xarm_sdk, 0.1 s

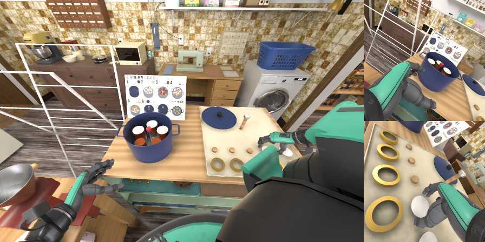R 150 -657 31, 1 0 -100, 94 35 1, 72, tips 15 3 124, 24 90 125, 6 90 125, -10 40 66, -21 39 59. L 355 57 174, 13 -87 -47, -99 -14 -1, 90, tips 15 6 124, 21 -99 126, 4 -100 125, -12 -100 122, -28 -100 105. Base. Head -32 42. Camera 77 -44 599, 62 -39 -68, -52 -85 1
right.set_servo_cartesian([150.3, -657.0, 30.6, 179.7, 0.3, 110.3])
right.set_gripper_position(638)
right.move_thumb(15.1, 3.2, 124.4)
right.move_index(24.0, 90.4, 125.4)
right.move_middle(6.1, 90.1, 125.1)
right.move_ring(-9.9, 40.0, 65.8)
right.move_little(-21.3, 39.3, 59.2)
left.set_servo_cartesian([355.5, 57.3, 173.9, -178.8, -61.8, -83.2])
left.set_gripper_position(798)
left.move_thumb(15.2, 5.9, 124.0)
left.move_index(21.0, -99.0, 125.6)
left.move_middle(4.1, -99.5, 125.3)
left.move_ring(-12.4, -100.0, 121.6)
left.move_little(-28.0, -99.6, 104.8)
base.move(0.0, 0.0, 0.0)
head.move(-31.5, 42.3)

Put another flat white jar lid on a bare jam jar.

right.set_servo_cartesian([150.4, -657.7, 24.8, 179.7, 0.4, 110.2])
right.set_gripper_position(641)
right.move_thumb(15.1, 2.9, 124.4)
right.move_index(24.0, 90.5, 125.3)
right.move_middle(6.1, 90.3, 125.1)
right.move_ring(-10.0, 39.9, 65.8)
right.move_little(-21.0, 39.4, 59.3)
left.set_servo_cartesian([355.6, 57.4, 173.7, -178.8, -61.8, -83.2])
left.move_thumb(15.4, 5.9, 124.0)
left.move_index(21.0, -99.2, 125.6)
left.move_middle(4.0, -99.7, 125.2)
left.move_ring(-12.5, -99.8, 121.6)
left.move_little(-28.1, -99.3, 104.4)
base.move(0.0, -0.1, 0.0)
